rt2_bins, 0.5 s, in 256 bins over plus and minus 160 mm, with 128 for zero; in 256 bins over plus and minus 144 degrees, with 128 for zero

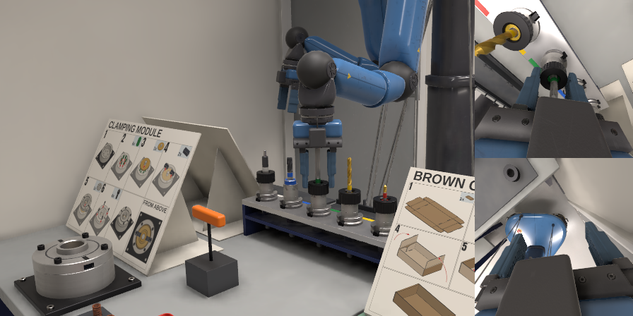R 347 -175 234, 18 3 -98, 20 -98 1, 94. L 371 490 157, 0 0 -100, 98 -18 0, 41. Base. Camera 557 1497 427, -2 -98 -21, -100 3 -5

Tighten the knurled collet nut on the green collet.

0 128 128 128 128 128 128 0 127 128 128 128 128 72 170 128 128 128
